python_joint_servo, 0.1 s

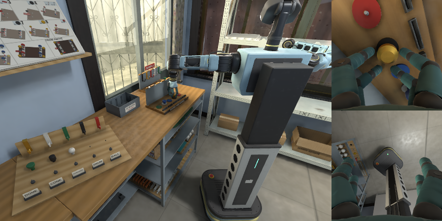R joints 121 84 -110 132 -80 96 1, 348 -300 271, 0 0 -100, -68 -73 0, 112, tips 19 -66 131, 19 66 131, -19 66 131, -19 -66 131. L joints 78 73 -104 80 -89 65 -150, 451 485 57, 0 0 -100, -92 -40 0, 42, tips 18 30 131, 19 -29 131, -19 -16 128, -19 15 128. Torso joints 828. Base. Camera -832 570 676, 85 -2 -52, -2 -100 0
right.servo_j([2.116, 1.469, -1.925, 2.305, -1.404, 1.673, 0.018])
right.gripper.move(0.112)
right.move_thumb(0.019, -0.066, 0.131)
right.move_index(0.019, 0.066, 0.131)
right.move_middle(-0.019, 0.066, 0.131)
right.move_ring(-0.019, -0.066, 0.131)
left.servo_j([1.363, 1.275, -1.809, 1.394, -1.552, 1.130, -2.613])
left.gripper.move(0.042)
left.move_thumb(0.018, 0.030, 0.131)
left.move_index(0.019, -0.029, 0.131)
left.move_middle(-0.019, -0.016, 0.128)
left.move_ring(-0.019, 0.015, 0.128)
torso.move(0.828)
base.move(0.000, 0.000, 0.000)

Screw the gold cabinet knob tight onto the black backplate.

left.servo_j([1.361, 1.297, -1.807, 1.443, -1.569, 1.128, -2.000])
left.gripper.move(0.040)
left.move_thumb(0.018, 0.028, 0.131)
left.move_index(0.019, -0.028, 0.131)
left.move_middle(-0.019, -0.027, 0.131)
left.move_ring(-0.019, 0.027, 0.130)
